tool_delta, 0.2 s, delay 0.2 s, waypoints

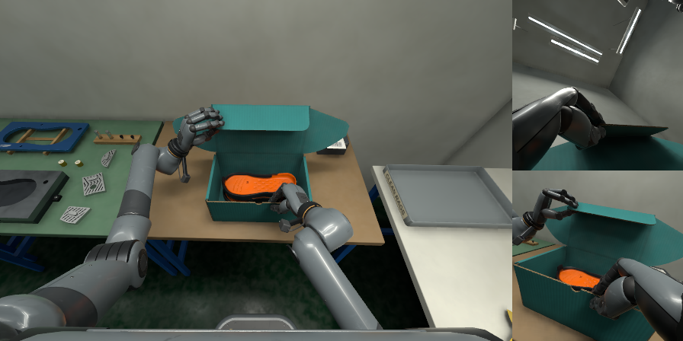R 53 573 325, -47 86 20, 2 -21 98, 0, tips 17 37 123, 24 51 125, 6 51 124, -13 50 120. L -108 415 501, 90 -8 42, 1 99 17, 0, tips 17 -38 122, 24 -51 125, 6 -56 126, -14 -60 124. Base. Head 0 52. Camera 710, 0 79 62, 100 0 0

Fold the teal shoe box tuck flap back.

R499501501500500500500t504528487i498480491m500494497r500495497 L503510501495502492501t504475488i499517492m500513494r501513495 B500500500
